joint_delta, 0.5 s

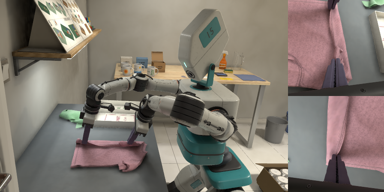R joints 101 -10 -98 42 90 -89 -127, 605 23 37, 21 -12 -97, 4 99 -11, 2. L joints 128 40 -116 131 94 -49 91, 391 51 52, 29 -36 -89, -4 -93 36, 2. Torso joints 194. Base. Camera 451 1064 632, -10 -94 -33, -99 9 5

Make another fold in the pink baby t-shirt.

R493481492485490501504501 L470555472526443537493501 B500500500
